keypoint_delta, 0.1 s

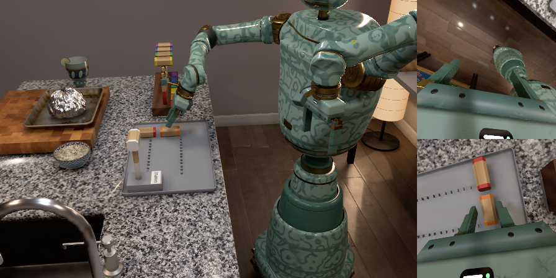R -166 769 1415, -49 87 -3, -7 0 100, 42. L 273 564 934, 0 100 0, -34 0 94, 110. Base. Camera 837, -1 52 86, 100 2 0

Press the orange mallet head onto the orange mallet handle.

R501525501 B500500500
